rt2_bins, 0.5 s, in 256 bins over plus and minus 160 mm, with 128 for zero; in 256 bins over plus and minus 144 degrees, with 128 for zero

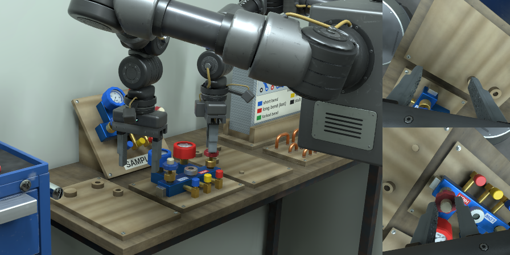R 461 -48 91, 0 0 -100, -66 75 0, 27. L 486 208 107, 0 0 -100, 98 19 0, 69. Base. Camera -340 1237 595, 53 -79 -29, -82 -57 4

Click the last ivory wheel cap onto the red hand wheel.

0 119 98 152 128 128 134 149 128 128 128 128 128 128 94 128 128 128
